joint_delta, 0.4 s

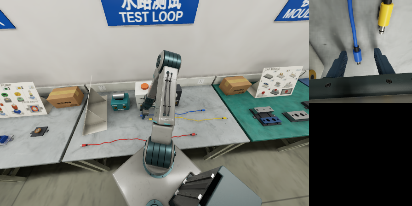R joints 52 51 21 123 6 10 -99, 434 -168 22, 17 25 -95, -81 58 1, 52. Torso joints 598. Base. Head -42 50. Camera -19 98 805, 48 -43 -77, -67 -74 0

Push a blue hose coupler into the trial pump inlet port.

R492519495494497484502500 B500500500 E501500
